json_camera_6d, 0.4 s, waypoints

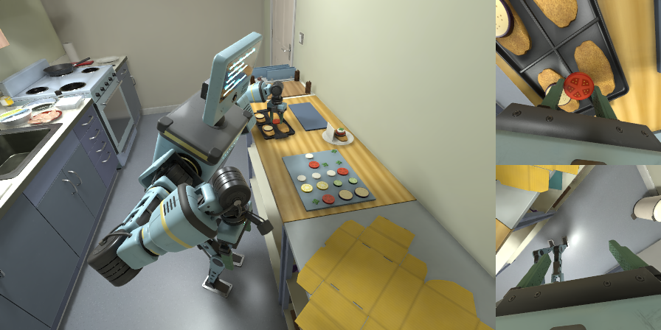R -24 211 650, 5 78 62, -36 60 -72, 110. L 180 -278 1550, 5 78 62, 88 26 -41, 52. Base. Camera 823, -6 -78 -62
{"right": {"position": [-0.024, 0.211, 0.650], "rotation": [0.932, 0.184, -0.312, -0.358, 0.598, -0.717], "gripper": 0.110}, "left": {"position": [0.180, -0.278, 1.550], "rotation": [0.481, -0.565, 0.671, 0.875, 0.261, -0.407], "gripper": 0.052}, "base": [0.000, 0.000, 0.000]}

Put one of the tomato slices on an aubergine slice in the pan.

{"right": {"position": [-0.024, 0.211, 0.649], "rotation": [0.932, 0.183, -0.313, -0.359, 0.598, -0.717], "gripper": 0.110}, "left": {"position": [0.117, -0.337, 1.631], "rotation": [0.480, -0.568, 0.668, 0.875, 0.264, -0.405], "gripper": 0.050}, "base": [0.000, 0.000, 0.000]}
